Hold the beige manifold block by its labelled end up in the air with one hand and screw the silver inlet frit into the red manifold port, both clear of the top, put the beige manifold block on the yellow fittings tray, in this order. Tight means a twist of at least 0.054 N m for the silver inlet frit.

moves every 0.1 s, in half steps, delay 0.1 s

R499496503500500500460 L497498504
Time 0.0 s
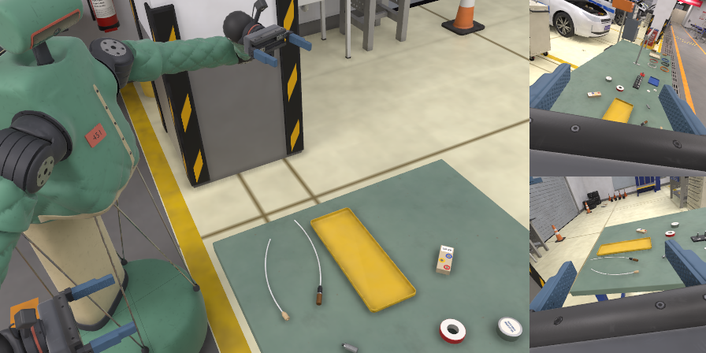C540 R417675372585507552552501415110e285756380 L501639525566507425425498434110e454700673

R511498508498498501460
R529504515495496503460 L499498503
R555510523494494505500
R574514529491494509475
R587516534489492510500
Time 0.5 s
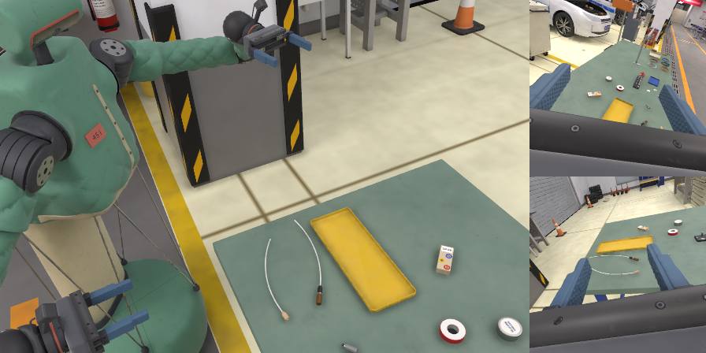C540 R428678376582512555556500417063e289751373 L501639525566507425425498434110e454700673

R593516538489490510500
R598518538487490510500
R600518539487492510500e558416417
R598518538487492510500e562410420
R598518538487490510500e569402421
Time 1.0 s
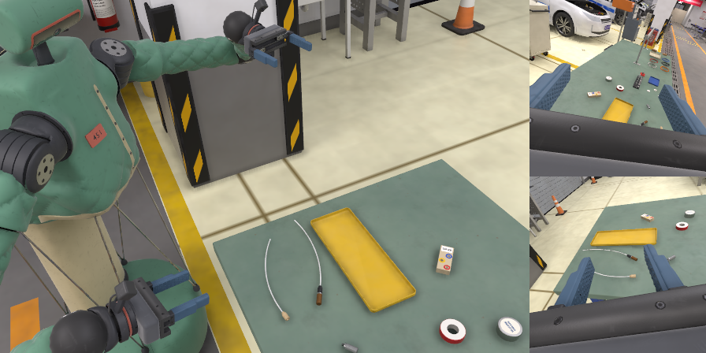C540 R451683385576524560562497422063e300737358 L501639525566507425425498434110e454700673

R590516537488490508500
R584516533488492508500
R575514529490494507500
R562510524492494506500e556404454
R551508520492496506500
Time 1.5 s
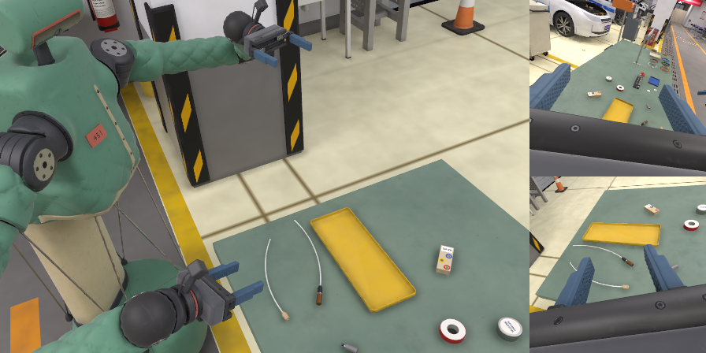C540 R475688394569536563569495428063e319709339 L501639525566507425425498434110e454699673

R543506517494496505500
R544506519494496505500e572508497
R551508520494496505500e591556515
R559510523492494506500e611584529
R564512527492492506500e623594541
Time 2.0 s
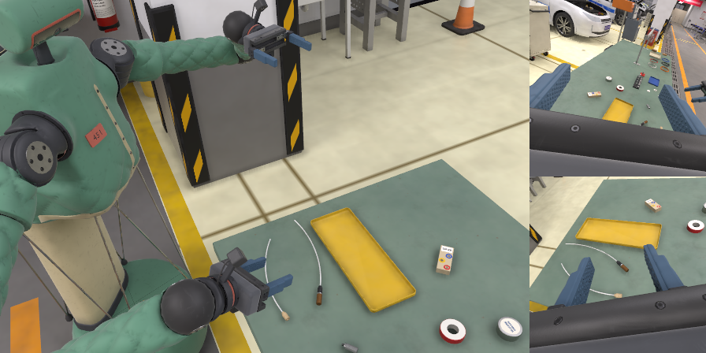C540 R488691398564544564573494431063e337712340 L501639525566507425425498434110e454699673

R572510530490492507500e630570541
R582514534489492510500
R590514535489492510500
R594516535489492510500
R597518536486492509500
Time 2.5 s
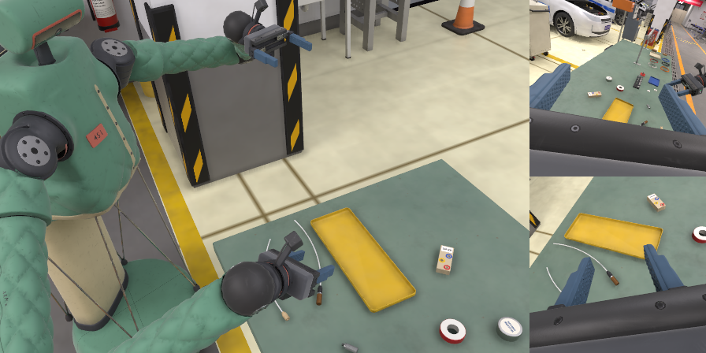C540 R510696406555554564578494438063e369722348 L501639525566507425425498434110e454699673

R597518536486490509500
R597518536487490510500
R597518536487492510500e621478547
R597516536486492509500e616472549
R598518534486490509500
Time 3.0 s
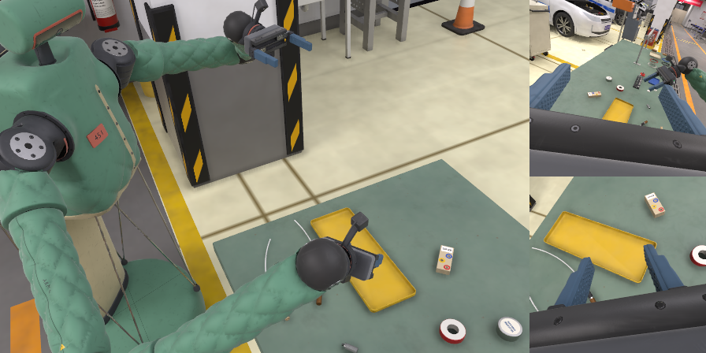C540 R533701414545564562584495445063e393719357 L501639525566507425425498434110e454699673

R596518534487490510500
R596518534487492510500
R596518534486492509500
R598518534486490509500
R598520534489490510500
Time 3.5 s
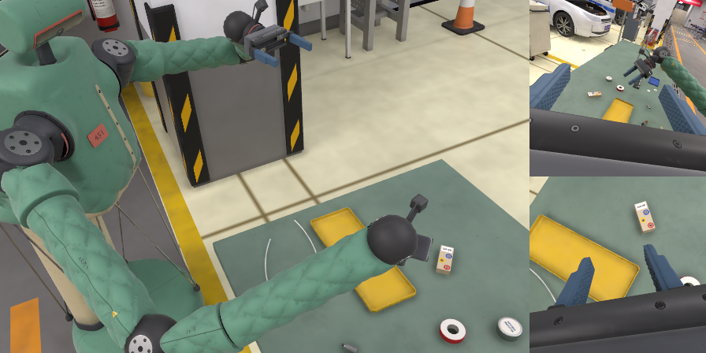C540 R559706423532575558589497454063e421710372 L501639525566507425425498434110e454699673

R595520533489492510500
R582536534488494508500
R570556536489494505500
R545570530
R524574526
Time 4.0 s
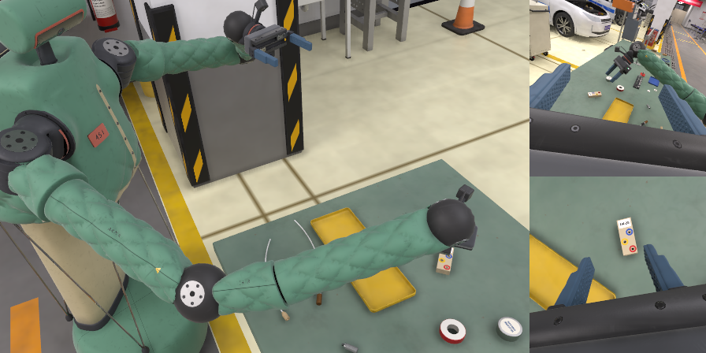C540 R581716433522582553592500461063e443698393 L501639526566507425425498434110e454699673

R508562516
R503546512
R501522506
R498508501500500500500
hold
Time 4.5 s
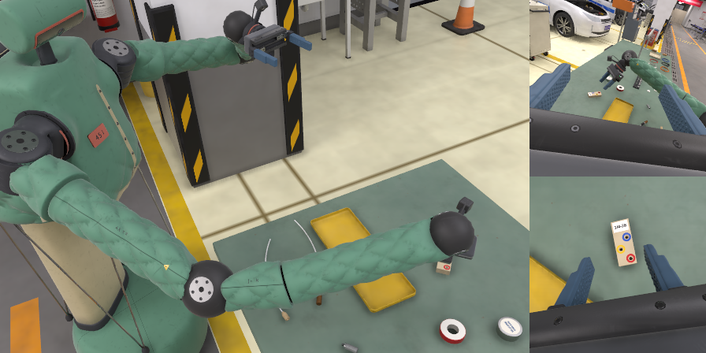C540 R584728437522582553592500461063e446703399 L501639526566507425425498434110e454699674

R497496499
hold
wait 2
R494494496
hold
hold
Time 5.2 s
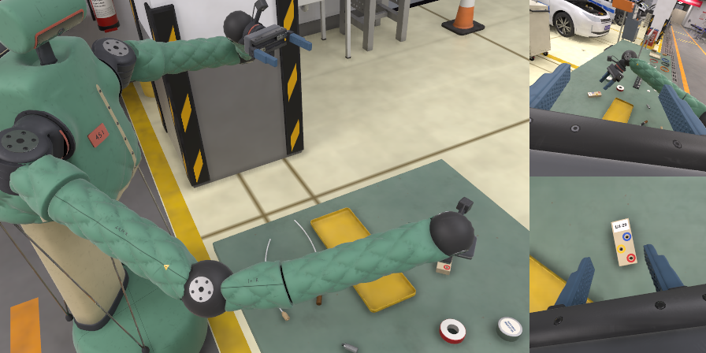C540 R583728437522582552592500461063e446703399 L501639526566507425425498434110e454699673

R497496499
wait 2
R500508500
R505526502
R510542506e520512543
R513552509500500500486
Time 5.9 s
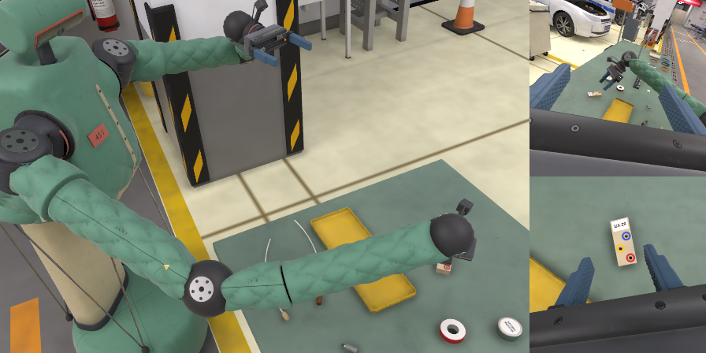C540 R584730437522582553592500461063e446703399 L501639526566507425425498434110e454699674

R510554513
R507548510
R503538512
R501530511
R500518509
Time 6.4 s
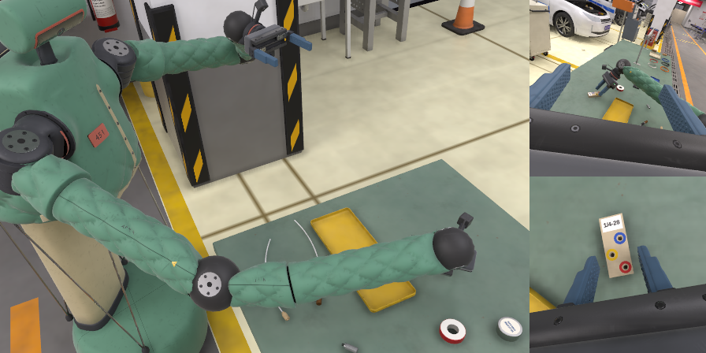C540 R587744440522582553592500461049e448707406 L501639526566507425425498434110e454699673

R500514504
R499506503
hold
hold
hold
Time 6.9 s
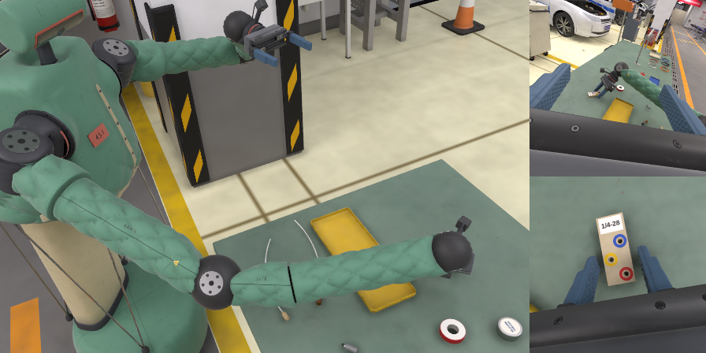C540 R588747442522582552592500461049e448709407 L501639526566507425425498434110e454699673

R497496499502500499460
R497496499502500499460
R497496499500500500460
hold
hold
hold
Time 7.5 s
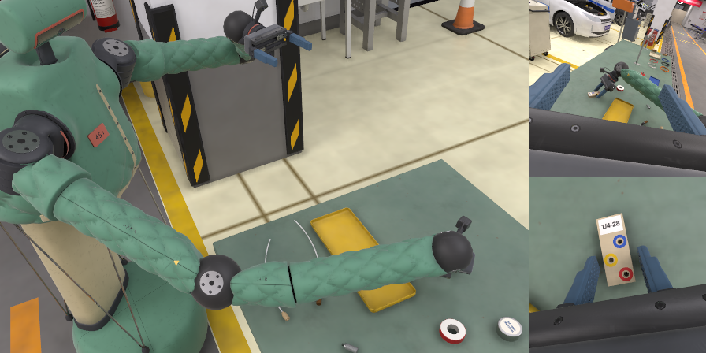C540 R588747442522582553592500461049e448709407 L501639526566507425425498434110e454699673

hold
R496496497500500500490
R496496497500500500490
R497496499500500500490
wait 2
R489476501 L490506494503504501500
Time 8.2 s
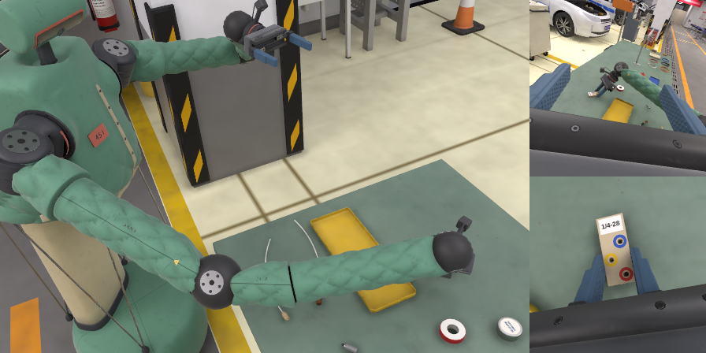C540 R588747441522582553592500461032e448708407 L501639526566507425425498434110e454699673

R480452500 L484516485505506502460
R470424501 L477526480508510503460
R456414505502498499500 L472534473511514504460
R432426515502492499500 L468542471513516505460
R408442521502488499500e462526458 L465550468514518507500
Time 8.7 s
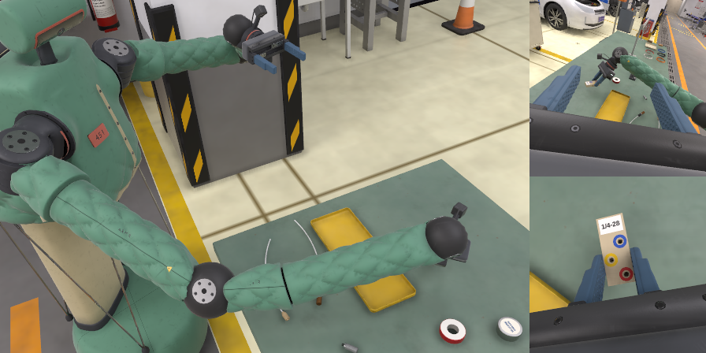C540 R581733443522582553592500462032e442708397 L497646521559514421420500440070e454698674

R394460524501484502500 L464554466516520506500
R391464527501482502500 L463556464517520508500
R391468527501482502500 L464554466517520508500e511506486
R388468529503482501500 L461556465517520508500
R389468528503482501500 L462554467516520506500
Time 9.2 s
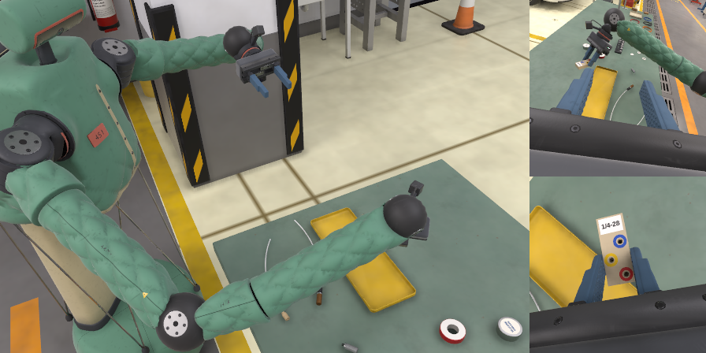C540 R557724449516582554596499473032e431714385 L489659514546527415412502453058e455697673

R387468527501482502500 L462554467516520506500
R387468527501482502500 L462556467517520508500
R388468529501482502500 L460556468517520508500
R391468527501482502500e466516479 L460554468516520506500
R389468528500482500500 L463554469516518506500
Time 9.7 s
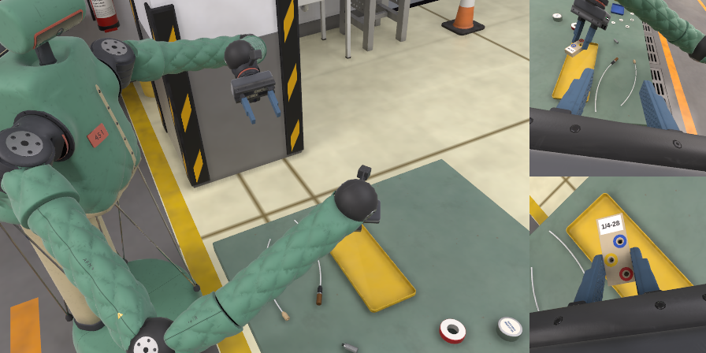C540 R529716456508582556599499487032e418717374 L480674505529541413405502470058e458698669

R389470528500482500500 L468552469516516506500
R388466529503482501500 L472550464514516507500
R389468528501482502500 L482542462509512505500
R391470527501484502500 L492534460505506502500
R401470525501484502500 L498526463
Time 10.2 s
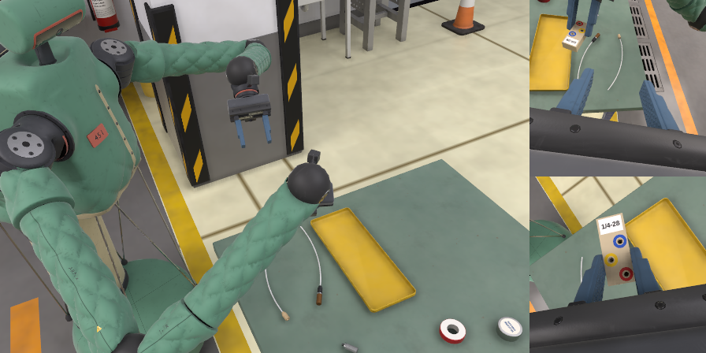C540 R498708463499582557600499504032e406718365 L473688495514552416401500484058e465702659

R414474523501486502500 L502518466
R427478519500488500500 L502516472
R441482517500490500500 L501512478
R459486511 L500508487
R471490509501496502500 L500504491
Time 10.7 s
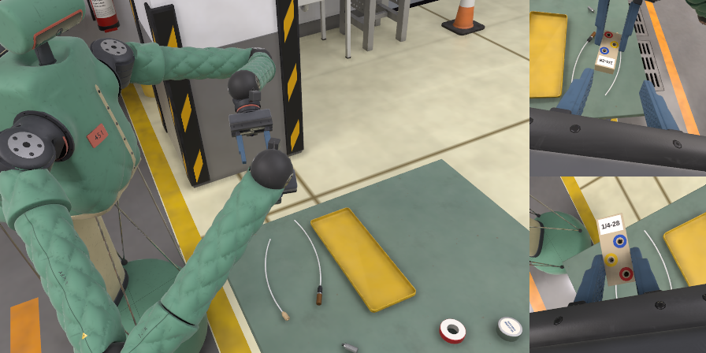C540 R480703467493582556599499513032e402718362 L474693488513553416401500484058e468705652

R485492505
hold
L498498501
R498498501
hold
hold
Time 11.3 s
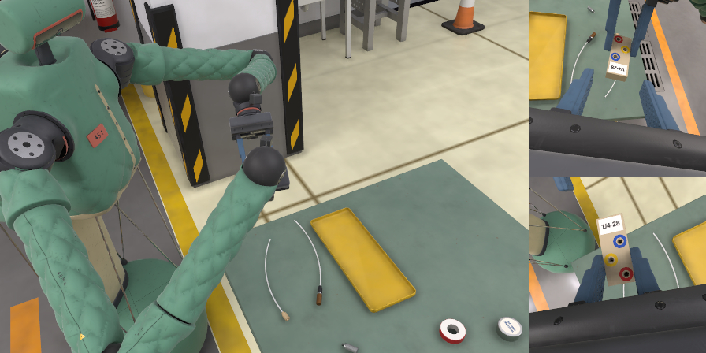C540 R477702468492582557599500515032e402718361 L474694487514553416401500484058e468706651

R499498503 L497496504
R500498504 L497494504
hold
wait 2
L498508487500502500500
L501518473500502500488
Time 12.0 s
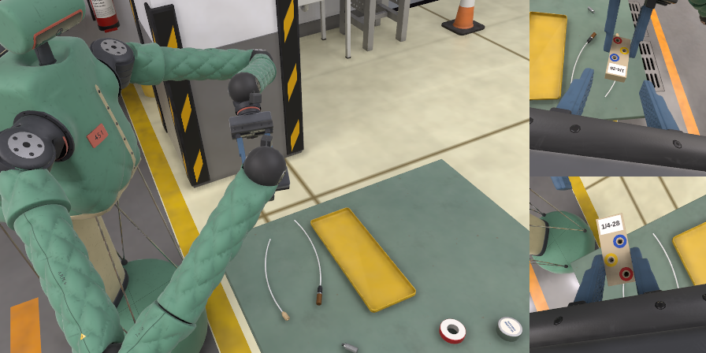C540 R477702469492582557599500515032e402718362 L474694487514553416401500484058e469706651

L503526465
L503526465
L503520468
L501514475e504524471
L499508483
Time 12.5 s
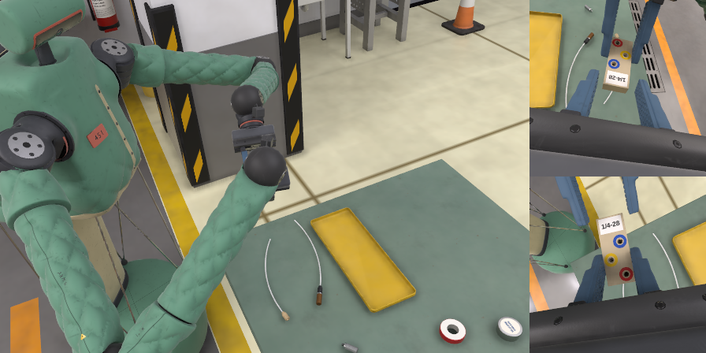C540 R477702469492582557599500515032e402718362 L475700479513553416401500485046e471710644

L499506489
L499502494
hold
hold
L499496503500500500460
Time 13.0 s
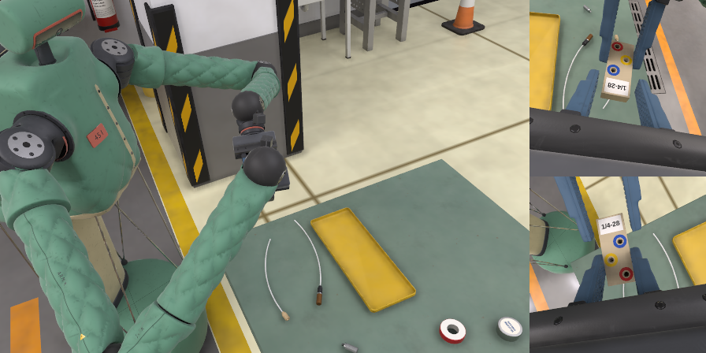C540 R477702469492582557599500515032e402718362 L475702476513553416401500485046e471713640

L499496503500500500460
L497498504500500500460
L496498502500500500468
hold
R499496503
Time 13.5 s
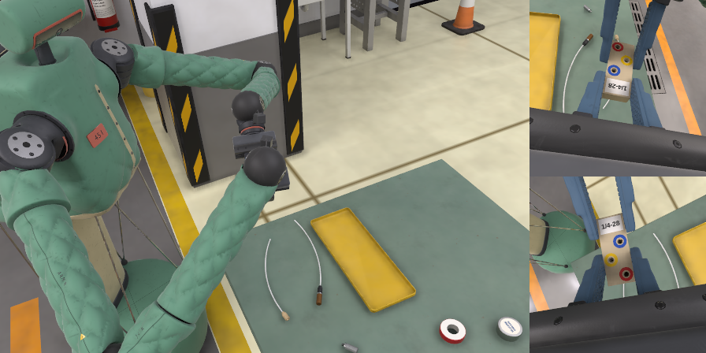C540 R477703469491582557599500515032e402718362 L476702476513553416401500485032e471713641

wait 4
R499496503500500500514
hold
hold
hold
R499488494
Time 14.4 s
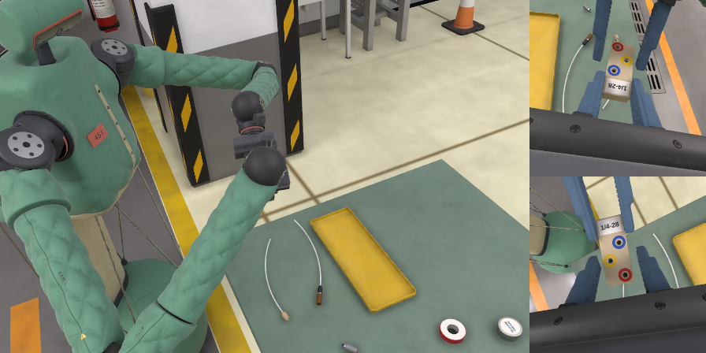C540 R477702469491582557599500515046e402718362 L475702476513553416401500485032e471713640

R500470482
R504450467500504500500
R510438451498508501500
R517450443495518504500
R522476448495528509500
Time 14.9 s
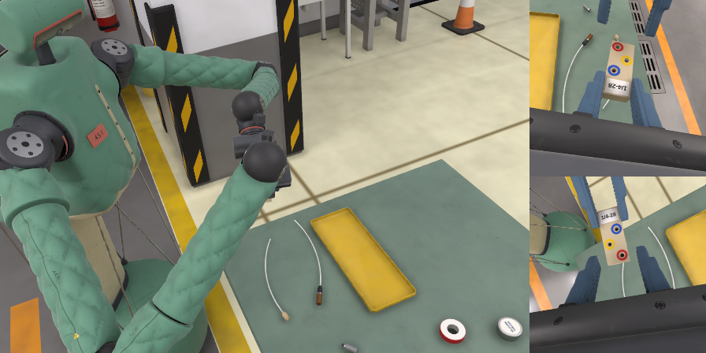C540 R479692459494583556600501509046e401711358 L475702476513553416401500485032e471713640

R525502455494534510500
R525510459492536511500
R525512459492538511500
R525512459492538511500
R527510459492538511500
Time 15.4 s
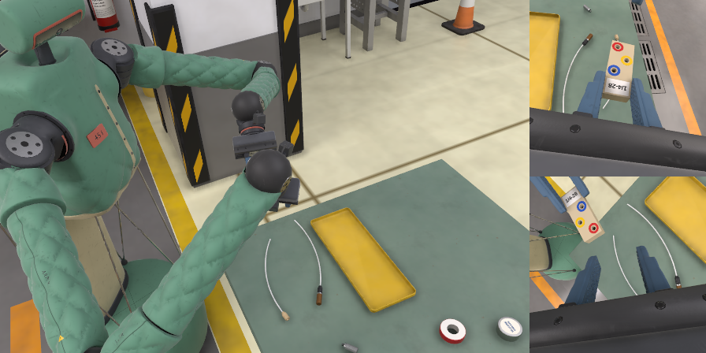C540 R486694448502585552598510480046e397708354 L475702476513553416401500485032e471713640

R526510457492538511500
R526512457492538511500
R524512458492536511500
R525510459494536510500
R524510458494538510500
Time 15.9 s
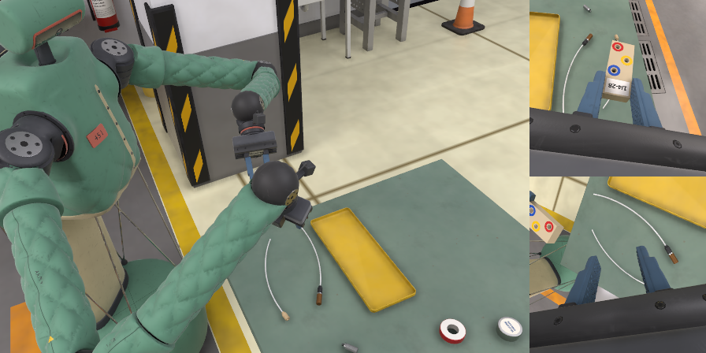C540 R493698437509589544584516449046e393704351 L475702476513553416401500485032e471713640

R524510458492538511500
R524510458492538511500
R524510458492536511500
R522510458492536511500
R523510456491536509500
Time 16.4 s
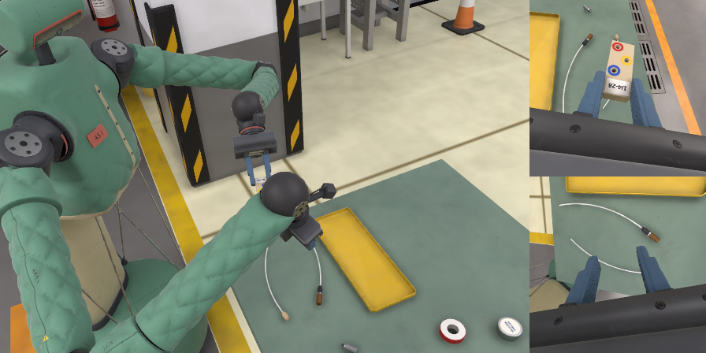C540 R500702424514593533558519421046e392701349 L475702476513553416401500485032e471713640

R522510458492536511500
R522510458492538511500
R522510458492538511500
R522510457492536511500
R522510457492536511500
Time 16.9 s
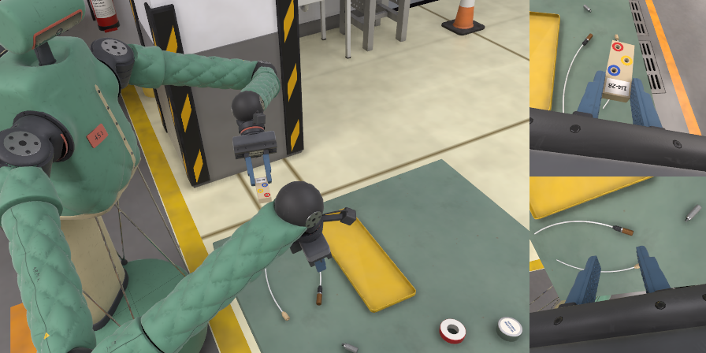C540 R506705414514596523530518406046e393699349 L475702476513553416401500485032e471713640

R522510458491536509500
R522508458491538509500
R522508458492538511500
R520510458492536511500e520478504
R522512457492536511500e522476505
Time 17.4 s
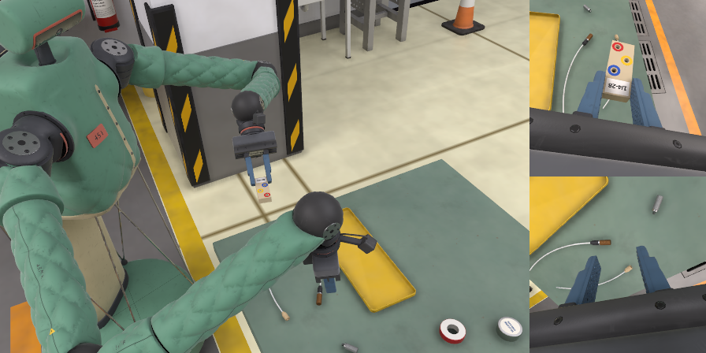C540 R512708402510599512496513401046e396698350 L475702476513553416401500485032e471713641

R522508457492536511500e523478507
R521510459492536511500e525470506
R520508458492538511500e525468506
R517522461493536508500
R516552468494530507500
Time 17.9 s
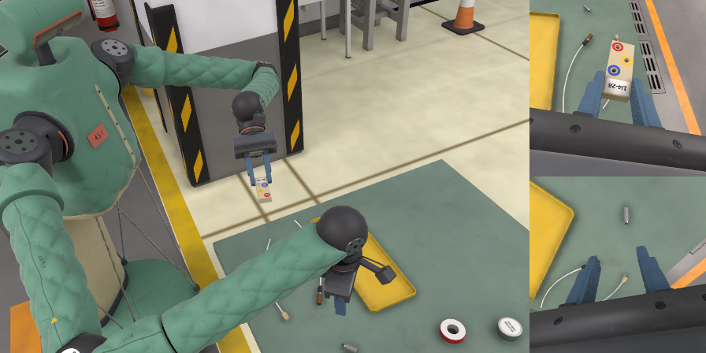C540 R518712391503600503463504407046e400689350 L475702476513553416401500485032e471713641

R509574478496520506500
R505578491
R500566500497502499500
R497548504
R497524504
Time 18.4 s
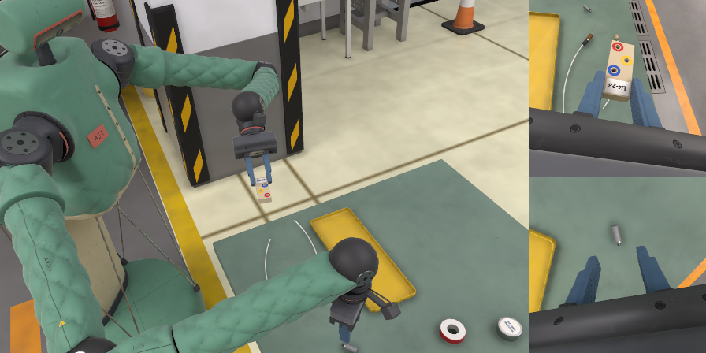C540 R520730387500600500452500412046e400694351 L476702476513553416401500485032e471713640

R498508501
hold
hold
R499496503
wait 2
R497494504
hold
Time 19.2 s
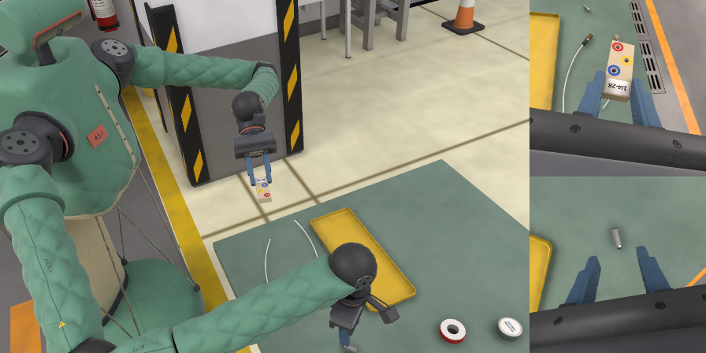C540 R520732387500600500452500412046e399696351 L475702476513553416401500485032e471713641

hold
R499496503
hold
R499500503
R499516503
R501536502500500500481
R501550502
R501552502
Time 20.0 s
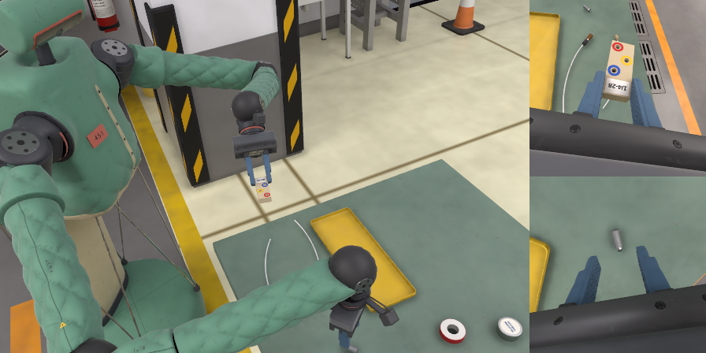C540 R521738387500600500452500412046e399698352 L475702476513553416401500485032e471713640

R501548502
R501536502498500501500
R498524501
R497516504500500500500
hold
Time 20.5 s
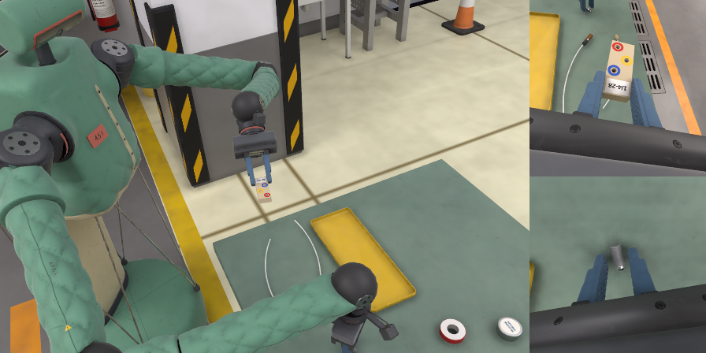C540 R521748387499600500452499412027e399701353 L475702476513553416401500485032e471713641

hold
hold
hold
R498496501500500500473
hold
hold
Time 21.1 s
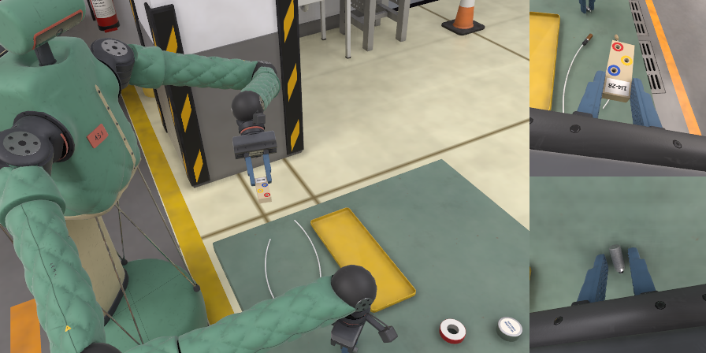C540 R521749387500600500452500412024e399702353 L475702476513553416401500485032e471713641

hold
R499496503
hold
R499496503
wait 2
R494476505
R486452509
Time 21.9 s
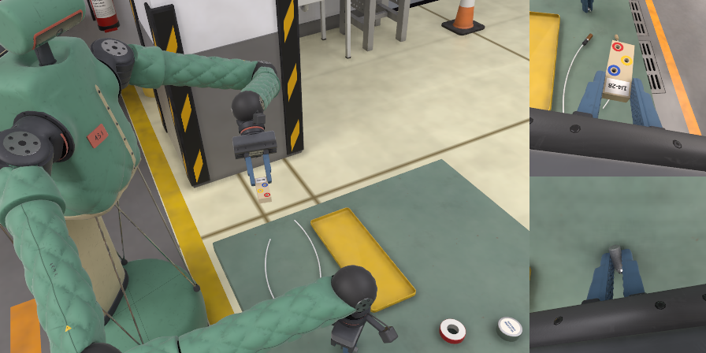C540 R521749387500600500452500412012e399702353 L475702476513553416401500485032e471713641

R477424513501498497500
R474412519505494496500
R477424526512486492500
R483450535519478489500
R487470539522472485500
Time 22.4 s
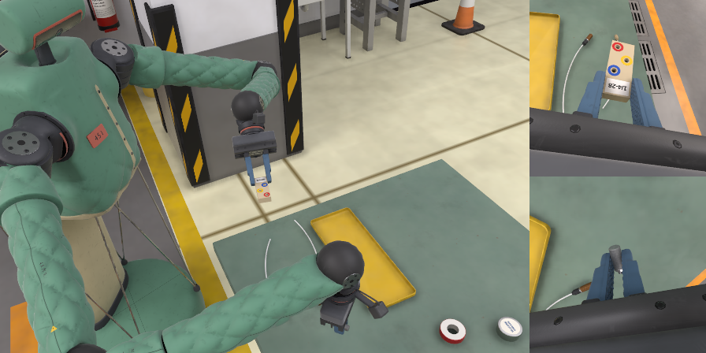C540 R516732391504600506459507409012e395697350 L475702476513553416401500485032e471713641

R489478538524472484500
R489478538524474484500
R489478538523472483500
R489476538523472483500
R487478539524472484500
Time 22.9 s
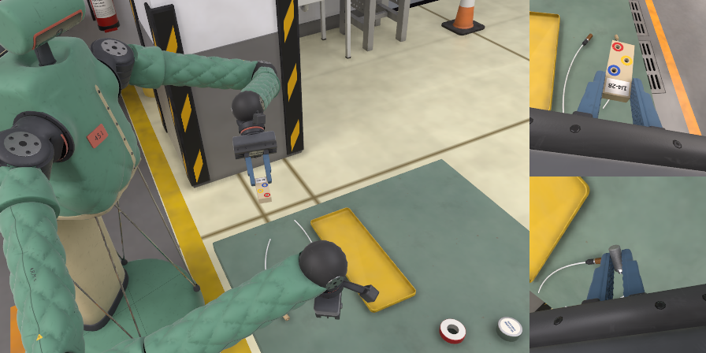C540 R513726401514594530488532406012e387700346 L475702476513553416401500485032e471713641

R487476539524474484500
R487476539523474483500 L499498503
R488476536521474483500
R487476537522472485500
R487476537524472484500
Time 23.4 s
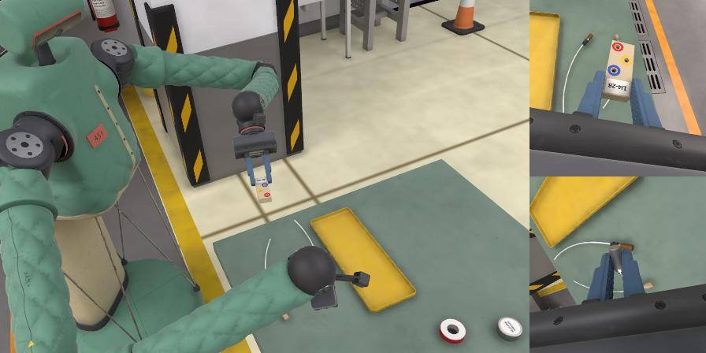C540 R510721411517584551515549414012e383703346 L475702476513553416401500485032e471713641

R487476537524472484500
R486476535521474483500
R485476538523472483500
R485474538524472484500
R485476538522472485500
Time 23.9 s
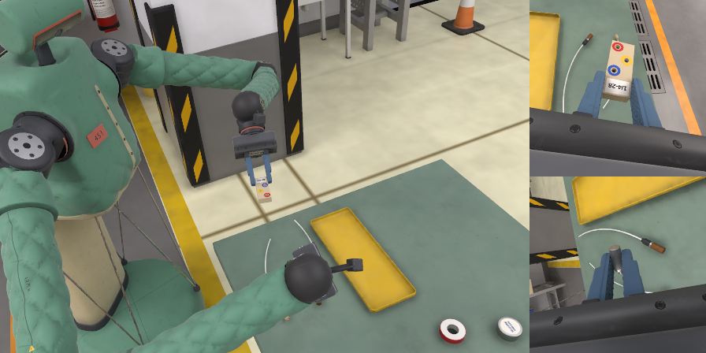C540 R507716419514571569540560431012e382708347 L475702476513553416401500485032e471713641

R484476536522474485500
R483474535524474484500
R483474535524472484500
R484474536523472483500
R484476536521472483500
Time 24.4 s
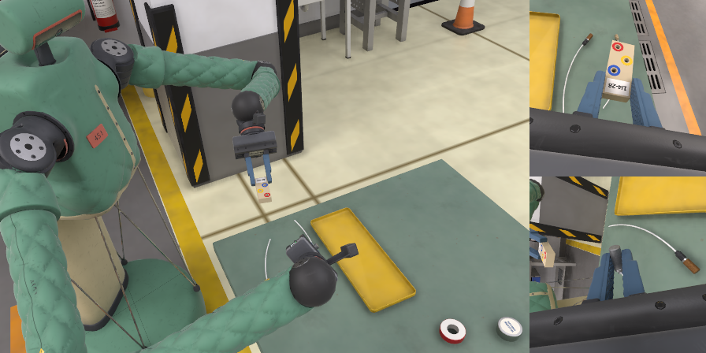C540 R503710428503554584563564456012e383715350 L476702476513553416401500485032e471713641

R481476535522472485500
R480474534522472485500
R481474535524472484500
R482474533523472483500
R480476534523472483500
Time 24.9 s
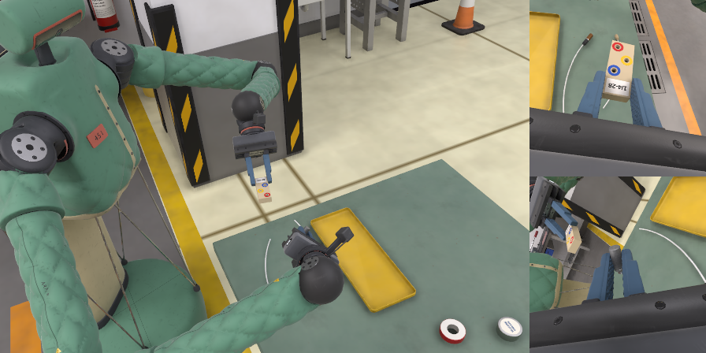C540 R499705436488537592579560486012e388722356 L476702476513553416401500485032e471713641

R480474534524474484500
R480476534522472485500
R481476531521472483500
R481476531523472483500
R481476531524472484500
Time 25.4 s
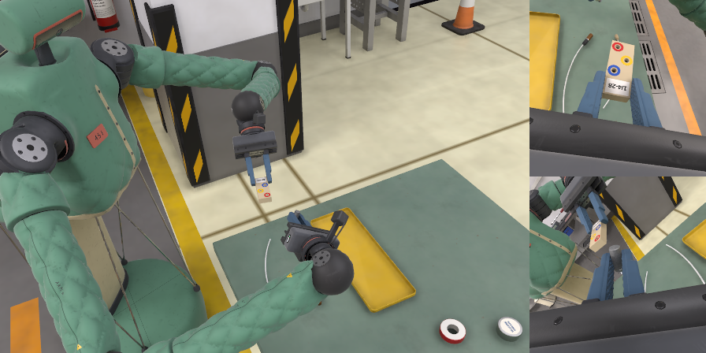C540 R494698444468520592587546520012e396731366 L476702476513553416401500485032e471713641

R480476532522472485500
R480476532522472485500
R481476529521472483500
R481476529523472483500
R481476529524472484500
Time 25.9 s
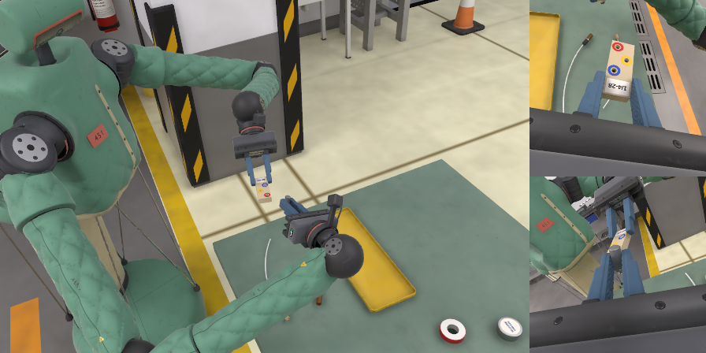C540 R489693451448508585583527549012e405737377 L476702476513553416401500485032e471713640

R481478529522472485500e542514547
R480478527521472483500e540498532
R482480524519476484500e533484518
R482482524518478487500e531488519
R477494526514482491500e519492511
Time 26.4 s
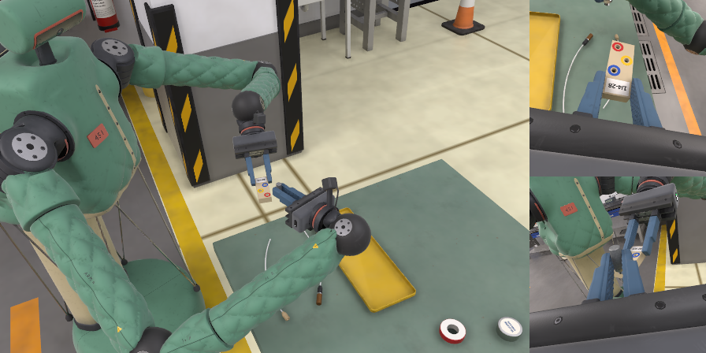C540 R486689457432502573573507568012e412738383 L476702476513553416401500485032e471713640

R471508532510488493500e504496500
R470516530e494500496
R472520524502498499500e492512502
R478518519e494514505
R484512514
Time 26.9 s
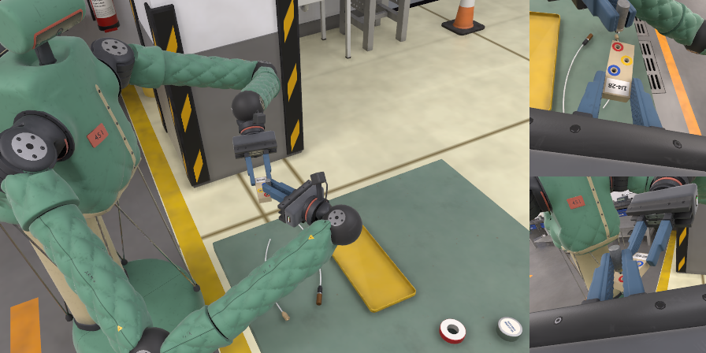C540 R479692464426500567567500574012e411737382 L475702476513553416401500485032e471713641

R491504509
R495500504
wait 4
R497498499
hold
hold
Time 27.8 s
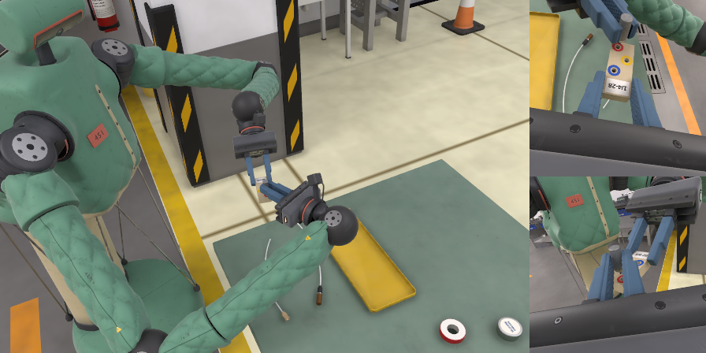C540 R478694465426500567567500574012e410739382 L476702476513553416401500485032e471713640

hold
R499498503
R501502502
R500506500
R500506500
R498502501
